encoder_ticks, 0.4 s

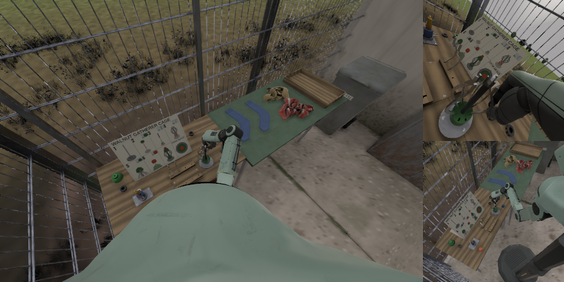R joints 20 19 76 42 -84 -77, 627 -41 130, 6 10 -99, 55 82 12, 0, tips 20 47 148, 23 64 150, 8 54 76, -14 52 67. Torso joints 831. Base. Camera 101 -8 979, 55 -6 -83, -10 -99 0
2277,2265,2908,2531,1093,1175,0,20,47,148,23,64,150,8,54,76,-14,52,67,831,0,0,2048

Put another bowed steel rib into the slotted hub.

2256,2346,2783,2543,1006,1021,0,24,60,144,25,51,145,8,53,76,-14,52,67,831,0,0,2048
